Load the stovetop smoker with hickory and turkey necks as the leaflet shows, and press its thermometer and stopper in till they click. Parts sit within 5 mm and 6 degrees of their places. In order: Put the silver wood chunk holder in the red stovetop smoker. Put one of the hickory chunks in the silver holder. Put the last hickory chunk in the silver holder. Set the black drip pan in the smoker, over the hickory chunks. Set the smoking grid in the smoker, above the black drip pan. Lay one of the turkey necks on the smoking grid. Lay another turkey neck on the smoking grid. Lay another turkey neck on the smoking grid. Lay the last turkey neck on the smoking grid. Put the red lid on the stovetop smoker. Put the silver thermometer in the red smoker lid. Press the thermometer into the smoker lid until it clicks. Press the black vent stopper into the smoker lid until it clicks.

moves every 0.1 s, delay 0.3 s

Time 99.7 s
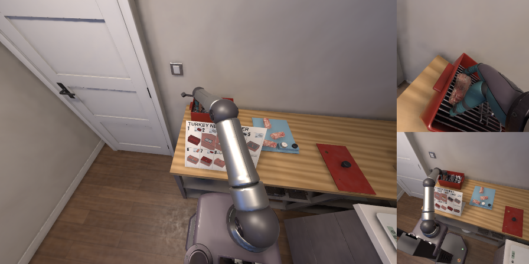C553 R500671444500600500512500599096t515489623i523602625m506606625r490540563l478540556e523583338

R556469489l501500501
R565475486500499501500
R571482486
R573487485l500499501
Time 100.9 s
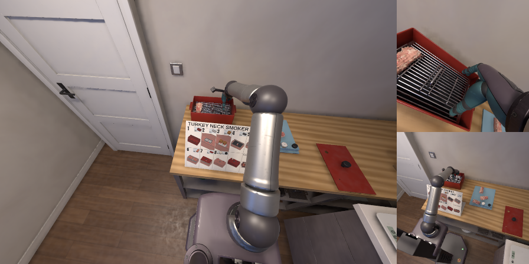C553 R547656435499600500512500599096t515489623i523602625m506606625r490540566l478539560e552563328

R573514485
R573517485e552520489
R572519485
R572519485
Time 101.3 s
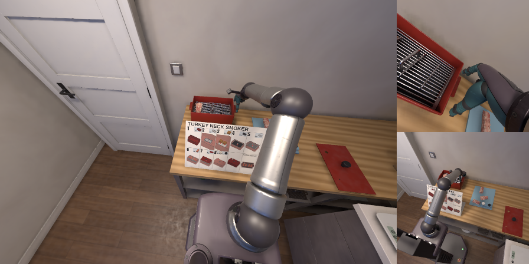C553 R570656431500600500511500599096t515489623i523602625m506606625r490540566l478539560e567563324

R571520485
R572519485
R571519485500499500500
R571519485
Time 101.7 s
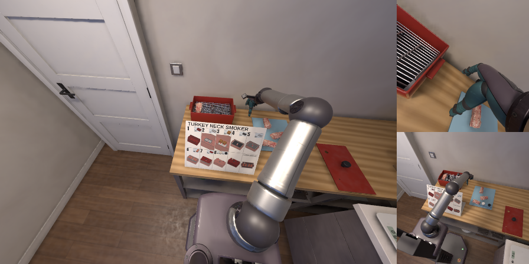C553 R591662427499600500511500599096t515489623i523602625m506606625r490540566l478539560e582569321

R569519486
R565518486
R554515488
R542511490
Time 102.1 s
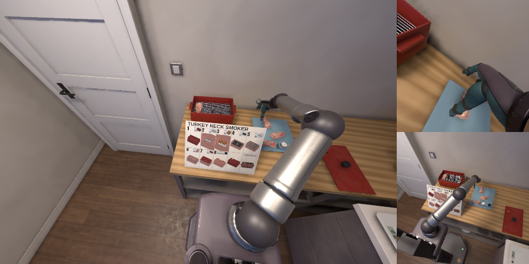C553 R613668422499600500510501600096t515489623i523602625m506606625r490540566l478539560e595578317

R526507493
R514503496
hold
hold
